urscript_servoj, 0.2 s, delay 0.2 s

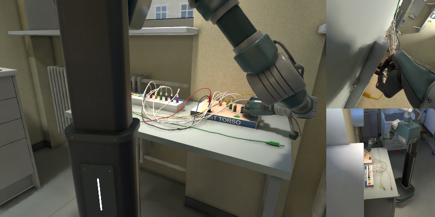R joints -17 37 27 62 -57 81 -12, 383 -459 51, 96 11 -27, -12 99 -3, 0, tips 16 36 106, 19 57 108, 7 45 63, -10 43 55, -22 42 50. Torso joints 770. Base. Camera -494 -178 338, 94 10 -32, 11 -99 1
servoj([-0.2974, 0.6505, 0.4722, 1.0737, -0.9914, 1.4106, -0.2051])
rq_move(255)
set_thumb([0.016, 0.036, 0.106])
set_index([0.019, 0.057, 0.108])
set_middle([0.007, 0.045, 0.063])
set_ring([-0.010, 0.043, 0.055])
set_little([-0.022, 0.042, 0.050])
set_torso([0.770])
set_base([0.000, 0.000, 0.0000])

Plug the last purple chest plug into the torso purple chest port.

servoj([-0.2904, 0.6501, 0.4629, 1.0536, -0.9964, 1.4119, -0.2179])
rq_move(250)
set_thumb([0.016, 0.034, 0.106])
set_index([0.019, 0.059, 0.108])
set_ring([-0.010, 0.044, 0.055])
set_base([0.000, 0.000, -0.0002])
